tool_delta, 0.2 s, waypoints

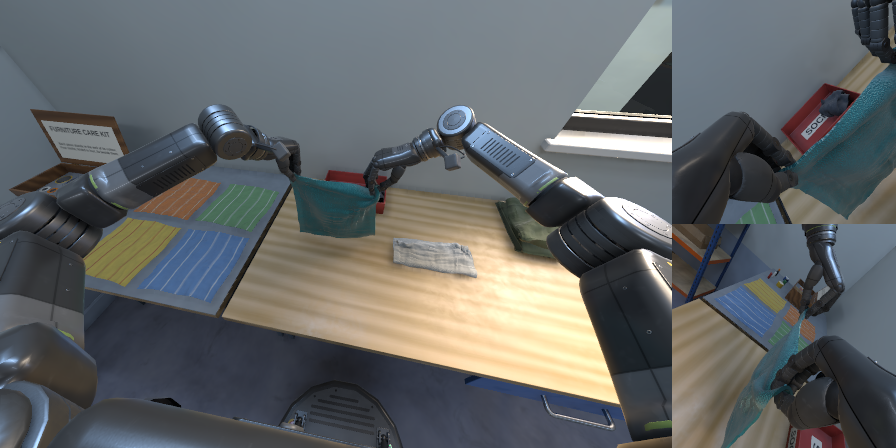R 107 369 474, -24 97 3, -96 -24 11, 0, tips 14 45 122, 23 56 125, 4 56 125, -12 50 122, -28 52 109. L -113 346 510, 11 98 18, -48 21 -85, 0, tips 15 -39 125, 21 -53 126, 2 -48 126, -13 -47 121, -27 -49 110. Base. Head 9 46. Camera 1441, 0 73 69, 100 0 0

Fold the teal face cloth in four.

R496497526500500504500t505526486i497482492m500491495r500500500l500500500 L495501515500500500500t505462480i498524489m503509495r500500500 B500500500 E500497
